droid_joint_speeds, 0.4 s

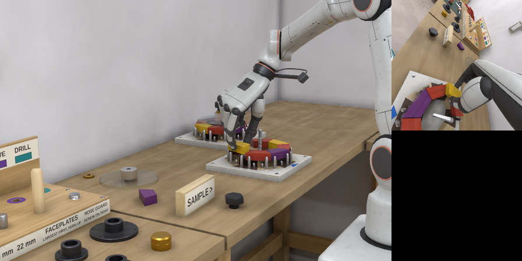R joints 33 11 104 16 78 -144, 551 -177 85, 18 -15 -97, 37 93 -8, 15, tips 21 42 176, 21 92 178, 9 64 89, -15 61 79, -31 60 72. Torso joints 398. Base. Camera -227 1308 503, 52 -83 -22, -85 -53 -1

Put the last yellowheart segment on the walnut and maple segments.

[0.03, 0.02, 0.01, 0.01, -0.02, -0.04, 1.00, 0.000, 0.000, 0.000, 0.000, 0.000, 0.000, 0.000, 0.000, 0.000, 0.000, 0.000, 0.000, 0.000, 0.000, 0.000, 0.000, 0.000, 0.000, 0.000]
